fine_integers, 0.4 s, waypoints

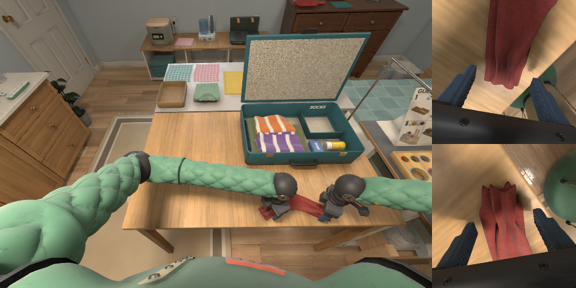R 386 -458 835, 0 0 -100, -90 43 0, 78. L 389 -235 848, 0 0 -100, -91 -41 0, 74. Base. Head 0 52. Camera 122 -29 1621, 62 1 -79, 0 -100 -2
38632,-45757,83491,16720,-26593,-7,7761,38917,-23454,84838,-26364,17007,-35,7359,0,0,0,-11,9083

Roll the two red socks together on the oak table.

38441,-46207,85590,17158,-27327,-861,7761,39218,-22542,88737,-26352,17008,-19,7359,-2,-6,1,-12,9081
